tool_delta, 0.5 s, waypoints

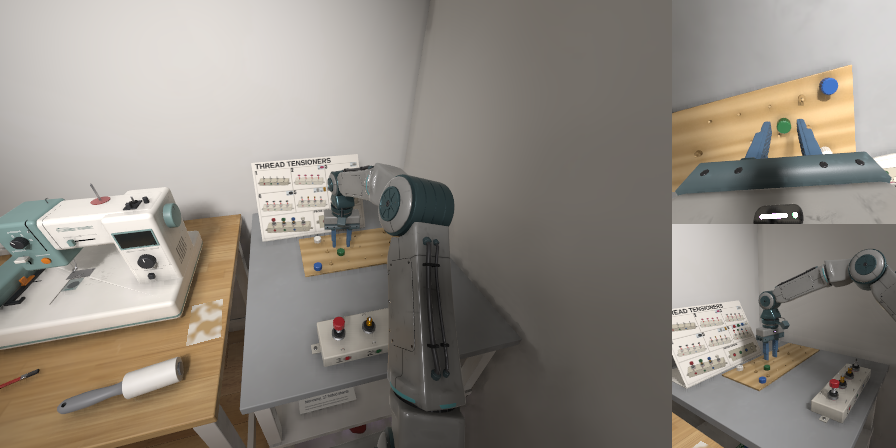R 18 552 678, -1 100 0, -100 -1 -6, 36. Base. Camera 632, 0 57 82, 100 0 0

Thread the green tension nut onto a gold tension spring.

R474497530500499481500 B500500500
